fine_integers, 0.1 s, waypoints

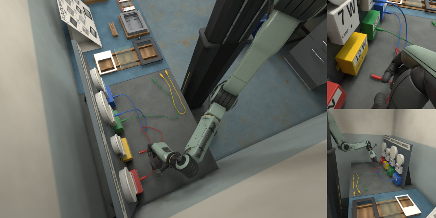R 361 -498 84, 21 -44 -87, -98 -6 -20, 12, tips 22 34 128, 23 79 130, 8 52 89, -13 48 80. Base. Camera 430 -509 946, -35 15 -92, 24 97 7
36071,-49833,8434,20528,-20217,7042,1224,2219,3428,12832,2314,7906,13028,814,5217,8949,-1337,4816,7987,0,0,0

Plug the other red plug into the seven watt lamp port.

30900,-50121,4665,20046,-19379,5067,1315,2221,3423,12833,2325,7871,13007,813,5224,8964,-1336,4817,7997,13,0,4
